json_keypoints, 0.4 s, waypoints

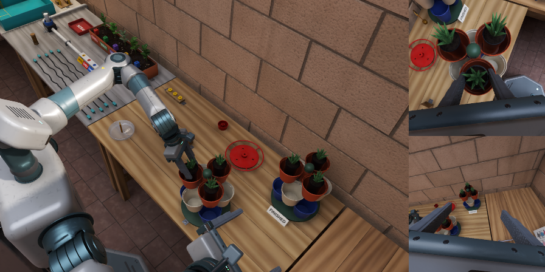R 409 -472 659, 80 18 -57, 1 -96 -29, 128. L 540 -1 255, 24 -29 -93, -78 -63 0, 58. Base. Camera 152 -647 1340, 37 53 -76, 84 -55 2
{"right": {"points": [312.8, -494.4, 726.8, 408.1, -401.6, 680.1, 410.3, -543.3, 637.5]}, "left": {"points": [511.5, 33.8, 365.9, 510.2, -25.9, 254.7, 570.7, 23.4, 254.9]}, "base": [0.0, 0.0, 0.000]}

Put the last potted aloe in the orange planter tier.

{"right": {"points": [312.5, -494.6, 726.8, 407.9, -401.8, 680.2, 410.1, -543.5, 637.6]}, "left": {"points": [511.7, 34.3, 364.0, 502.2, -31.8, 252.8, 578.8, 29.6, 253.2]}}
